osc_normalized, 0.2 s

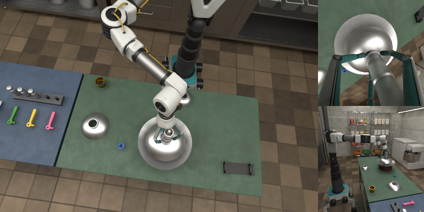R 720 -192 187, 24 7 -97, 93 26 25, 54, tips 0 -25 199, 33 20 199, -31 18 199. Base. Camera 913 -261 1105, -35 3 -93, -3 100 5

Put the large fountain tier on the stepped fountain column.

[0.005, -0.002, 0.003, 0.000, 0.000, 0.000, 0.33, 0.000, -0.041, 0.007, 0.059, 0.032, 0.004, -0.060, 0.030, 0.004, 0.000, 0.000, 0.000]
